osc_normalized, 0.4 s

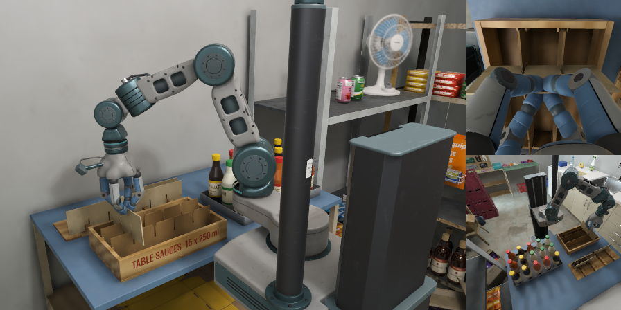R 439 276 143, -6 -2 -100, 72 -69 -3, 2, tips 0 -11 155, 11 0 156, 0 11 156, -11 0 156. Base. Camera -469 641 613, 73 -60 -32, -63 -78 1

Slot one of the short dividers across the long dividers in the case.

[-0.029, -0.004, -0.070, 0.005, -0.105, 0.002, 1.00, 0.000, 0.000, 0.000, 0.000, 0.000, 0.000, 0.000, 0.000, 0.000, 0.000, 0.000, 0.000, 0.000, 0.000, 0.000]
